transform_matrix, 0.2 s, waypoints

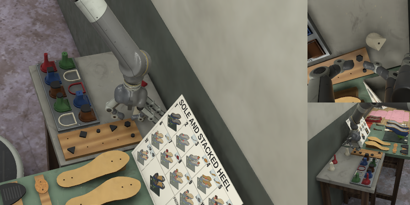R 699 -218 49, -1 0 -100, 98 -22 -1, 23, tips 0 -24 158, 30 125 157, 0 21 160, -30 124 157. Base. Camera 401 -1342 1437, 22 64 -74, 97 -20 12
matrix: 0.222 0.975 -0.006 0.699 0.975 -0.222 0.004 -0.218 0.002 -0.007 -1.000 0.049; gripper: 0.023; thumb: 0.000 -0.024 0.158; index: 0.030 0.125 0.157; middle: 0.000 0.021 0.160; ring: -0.030 0.124 0.157
base: 0.000 0.000 0.000

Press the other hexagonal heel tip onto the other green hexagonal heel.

matrix: 0.221 0.975 0.006 0.703 0.975 -0.221 0.000 -0.218 0.001 0.006 -1.000 0.047; middle: 0.000 0.021 0.159; ring: -0.030 0.125 0.157
